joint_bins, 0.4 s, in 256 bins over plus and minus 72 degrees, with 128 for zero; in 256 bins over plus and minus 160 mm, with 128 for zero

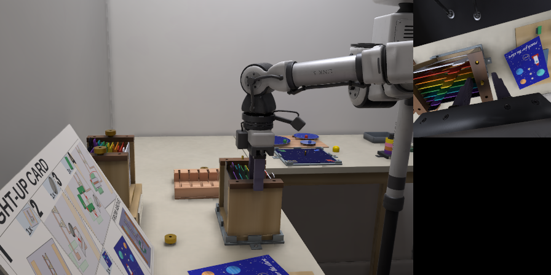R joints -108 104 91 129 79 80 -37, 513 249 147, 0 0 -100, -28 96 0, 42. Torso joints 655. Base. Camera 455 1110 454, 19 -95 -24, -98 -19 1

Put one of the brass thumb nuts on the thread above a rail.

127 132 120 126 120 132 130 98 128 128 128 128
